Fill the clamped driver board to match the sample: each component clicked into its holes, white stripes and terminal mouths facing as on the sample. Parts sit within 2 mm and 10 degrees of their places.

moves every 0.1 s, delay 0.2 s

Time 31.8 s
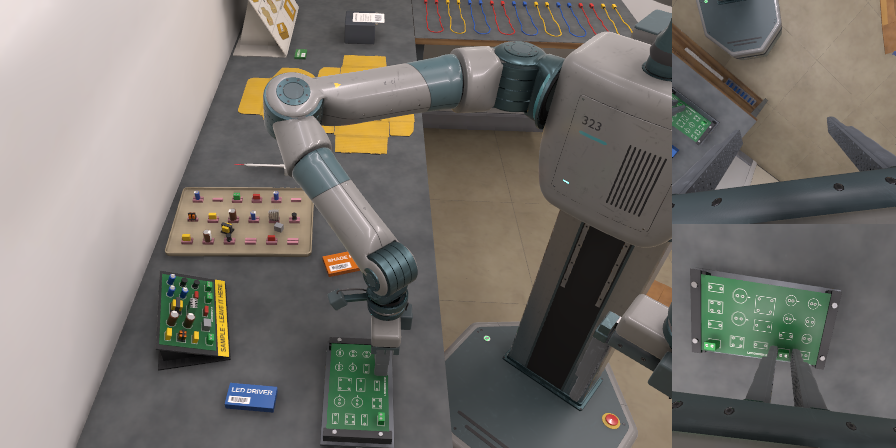C543 R523740408501600500505500600021e483641477 L588661335500600500573500432128e671606320

R497455508500497501506
R489449519500493501500e496469527
R477456535500488501500e494473545
R467472550500482500500e493485562
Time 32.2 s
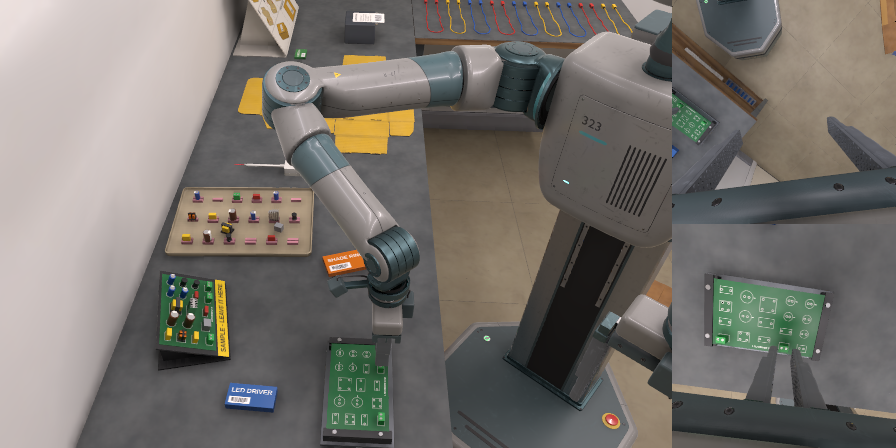C543 R523730408501600500504500600027e483636479 L588661335500600500573500432128e671606320

R461488561501478500500e493497575
R458498567501476499500e497504580
R457501567500476500500e502506582
R457502568500476500500e508508580
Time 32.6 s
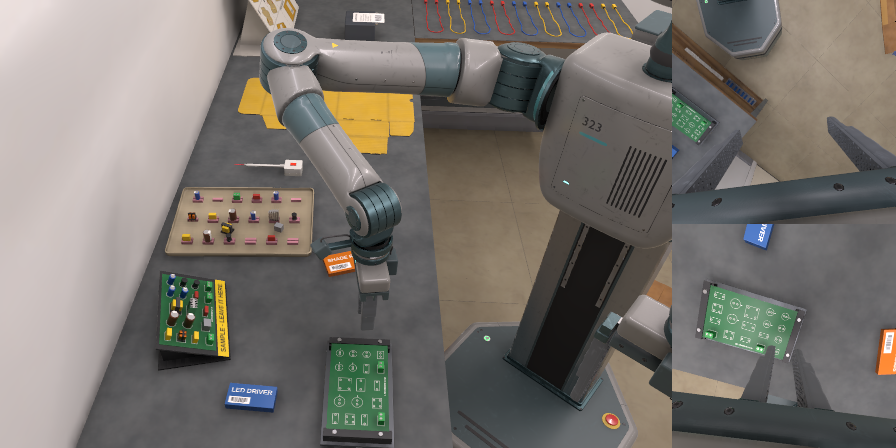C543 R514719422500600500487500599027e480629497 L588661335500600500573500432128e671606320

R457501567500476500500e513509580
R457501567501476500500e516511575
R457501567501476501500e520512571
R457501567501476501500
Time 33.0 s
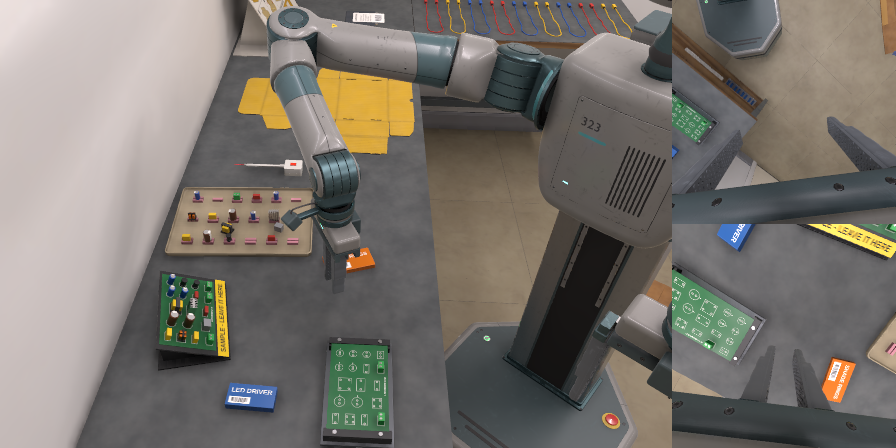C543 R499720444500600499460501592027e482631526 L588661335500600500573500432128e671606320

R457502567501476501500
R457501567500475501500
R457501567500475501500
R457501567500475501500
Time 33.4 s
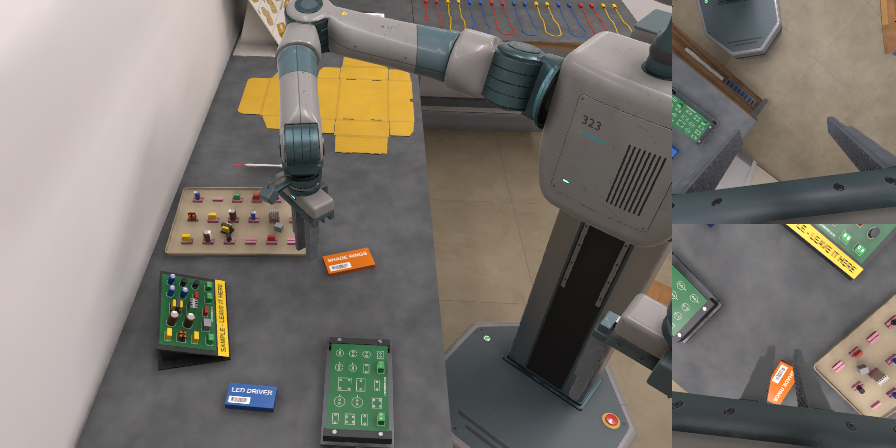C543 R485720466501600500437501578027e490636550 L588661335500600500573500432128e671606320

R457501567501476500500
R457501567501476500500
R457501567501476501500
R457501567501475501500e522510525
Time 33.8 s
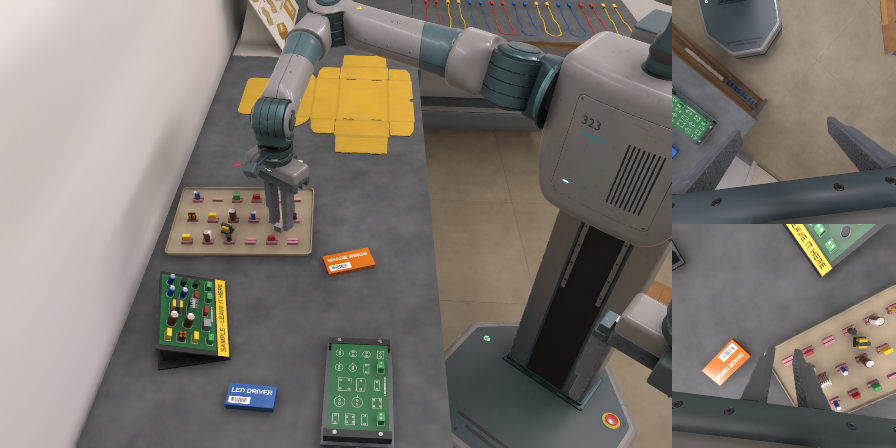C543 R472721485500600499420501560027e500640567 L588661335500600500573500432128e671606320

R457500567501475501500e519509520
R457500566501475501500e515509514
R459504563500476501500
R462512559500478501500
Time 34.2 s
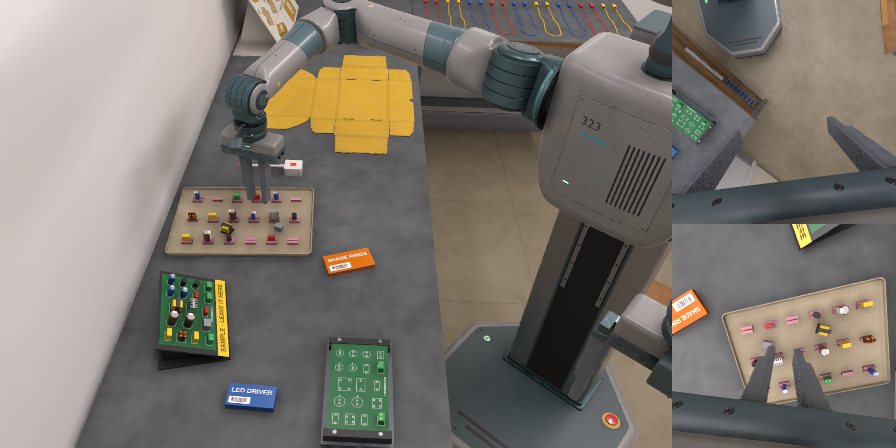C543 R456722510501600500405501532027e508644577 L588661335500600500573500432128e671606320

R468523550501482501500
R477534537501487501500
R485537523501491501500
R493535512
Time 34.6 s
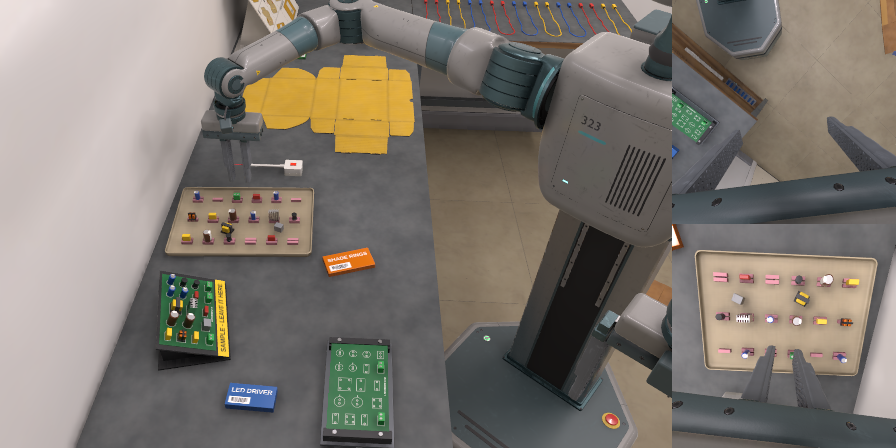C543 R443725530501600499400501508027e511645580 L588661335500600500573500432128e671606320

R497525504
R500514501
hold
hold
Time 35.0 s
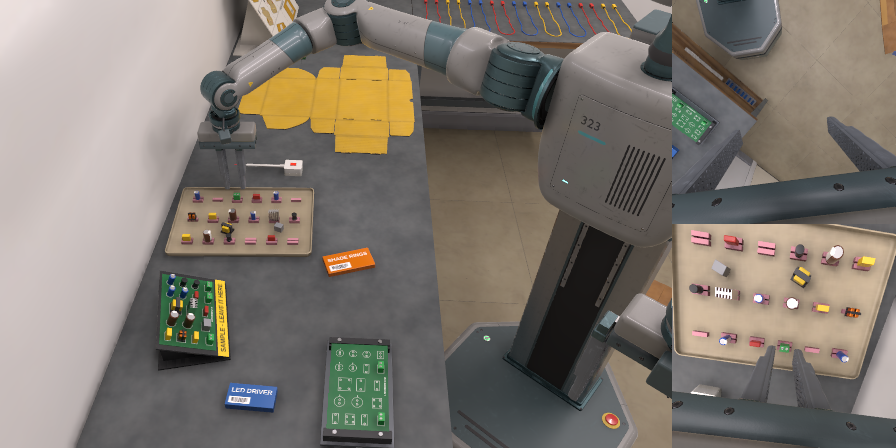C543 R439737536501600500400501500027e509645578 L588661335500600500573500432128e671606320

hold
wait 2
R502498499
hold
hold
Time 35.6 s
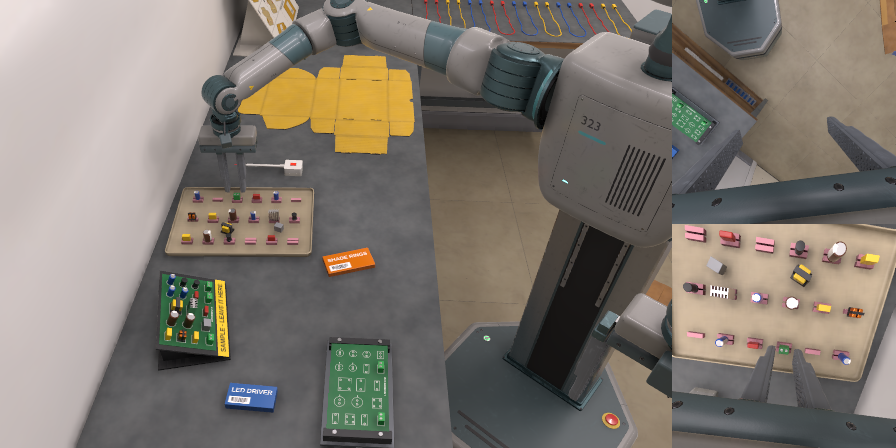C543 R439739536500600500400500500027e509645577 L588661335500600500573500432128e671606320

R502498500
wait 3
R501505500
R501512500500500501500
R501516500
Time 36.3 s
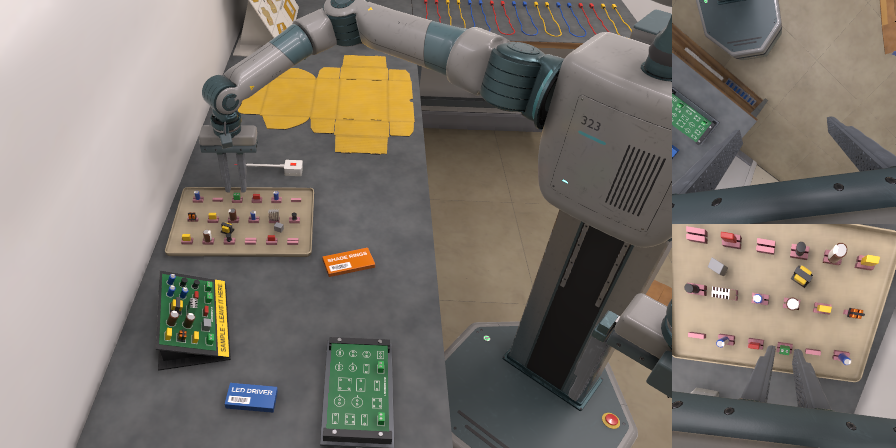C543 R439738536500600500400500500027e509645578 L588661335500600500573500432128e671606320

R501515500
R501509499
R501504500500500500473
hold
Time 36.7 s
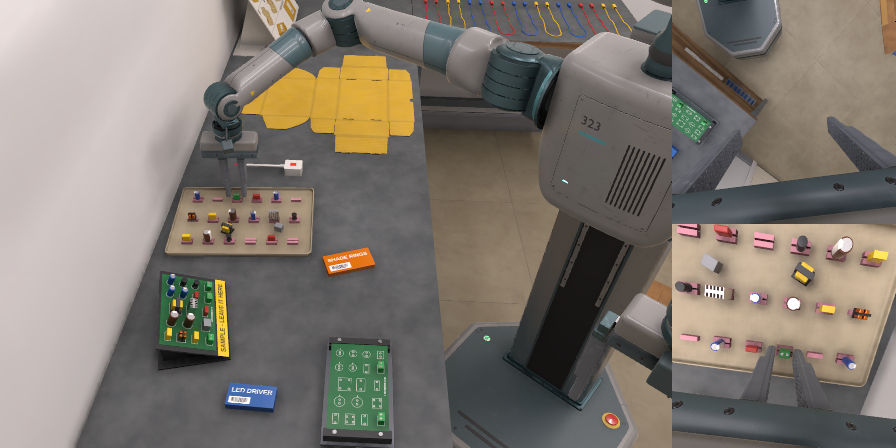C543 R439743536500600500400500500027e508645576 L588661335500600500573500432128e671606320

hold
hold
R501497500
R501488500
R502477499
